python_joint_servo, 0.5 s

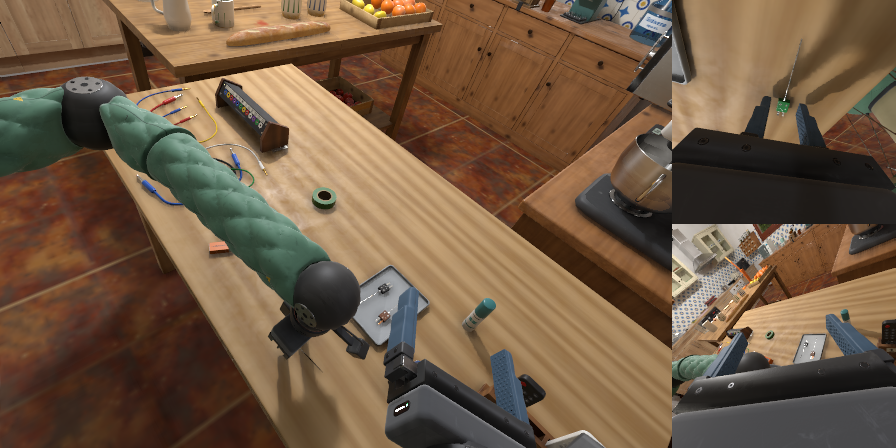R joints 68 86 -52 127 -111 28 48, 720 -397 314, 86 46 -20, 38 -86 -33, 110. L joints 91 4 -93 90 -90 99 -3, 693 -209 24, 0 21 -98, -100 -2 0, 36. Torso joints 517. Camera 493 -381 622, 56 39 -73, 70 -70 16
right.servo_j([1.180, 1.495, -0.906, 2.211, -1.929, 0.495, 0.830])
right.gripper.move(0.110)
left.servo_j([1.592, 0.078, -1.616, 1.576, -1.569, 1.730, -0.050])
left.gripper.move(0.036)
torso.move(0.517)

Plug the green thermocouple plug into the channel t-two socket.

left.servo_j([1.585, 0.082, -1.621, 1.579, -1.575, 1.724, -0.050])
